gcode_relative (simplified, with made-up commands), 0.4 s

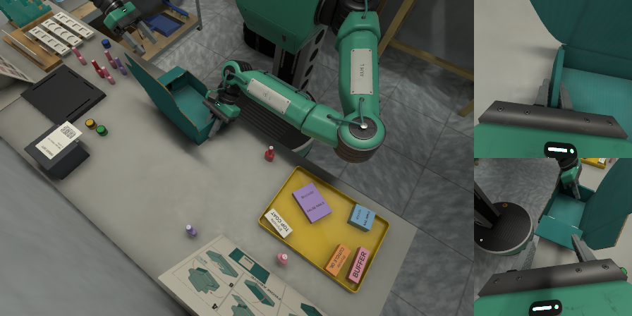R 502 -214 166, -13 70 -70, 87 41 26, 71. L 547 95 27, 62 -4 -78, -5 -100 1, 16. Base. Camera 832 481 752, -33 -31 -89, -67 74 -1

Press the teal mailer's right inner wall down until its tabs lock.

T1 G91 G1 X-4.1 Y16.0 Z-4.7 A-13.3 B-18.8 C25.7 S92.2
